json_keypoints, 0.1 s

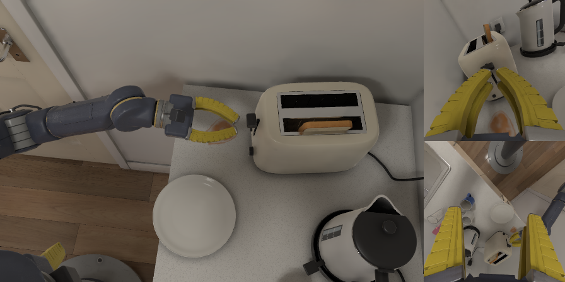R 339 -137 430, 0 0 -100, 0 100 0, 110. L 735 42 150, 75 -64 -15, -65 -70 -28, 8. Camera 492 -231 988, 20 30 -93, 83 -56 -1
{"right": {"points": [338.8, -137.1, 550.2, 338.6, -202.0, 430.1, 338.8, -71.8, 430.3]}, "left": {"points": [644.9, 118.9, 168.8, 726.2, 32.3, 146.6, 744.3, 51.8, 154.4]}}

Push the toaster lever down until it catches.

{"left": {"points": [647.7, 120.8, 193.4, 729.9, 34.1, 175.3, 748.2, 55.3, 179.1]}}
